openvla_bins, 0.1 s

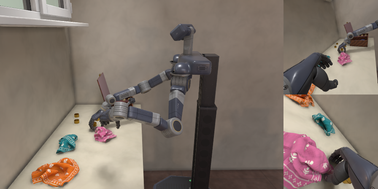R -335 252 1645, -2 96 29, -90 11 -42, 48, tips 15 16 125, 21 78 126, 4 78 125, -13 79 121, -28 81 109. L -155 160 1189, 8 70 71, 75 43 -50, 50, tips 15 -14 124, 21 -79 125, 4 -79 125, -12 -80 121, -28 -82 109. Base. Camera 1542, 0 -96 -29

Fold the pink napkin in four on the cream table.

128 129 128 128 128 128 127 128 128 128 128 128 128 128 128 128 128 128 128 128 128 128 128 128 128 128 128 128 134 128 128 128 128 128 128 128 128 128 128 128 128 128 128 128 128 128 128
